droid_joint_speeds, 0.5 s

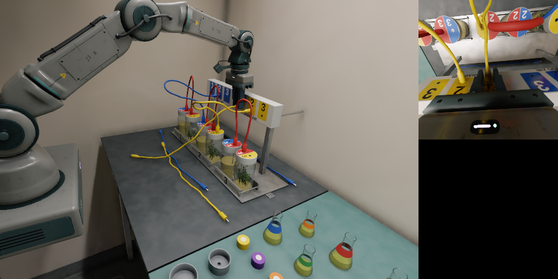R joints -10 49 -4 54 3 72 4, 733 100 242, 9 1 -100, -5 100 0, 21. Torso joints 596. Base. Camera 231 -598 495, 44 79 -43, 89 -46 6

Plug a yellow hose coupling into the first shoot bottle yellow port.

[0.04, -0.26, -0.01, 0.17, 0.02, 0.09, 0.02, 0.81, 0.000, 0.000, 0.000, 0.000]
